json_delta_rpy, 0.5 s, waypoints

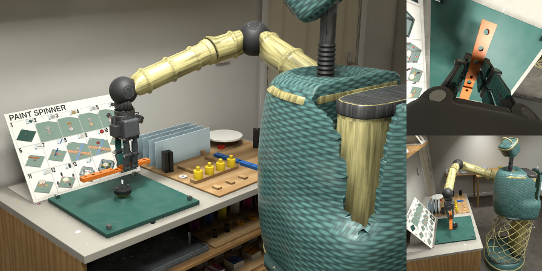R 638 237 121, 0 0 -100, -100 -9 0, 24. Base. Camera -879 1062 731, 77 -57 -29, -60 -80 -1

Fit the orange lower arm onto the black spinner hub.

{"arm": {"position": {"x": -28.8, "y": -2.1, "z": -18.7}, "rotation": {"roll": 0.7, "pitch": 0.0, "yaw": -0.5}, "grip": 0.12}}
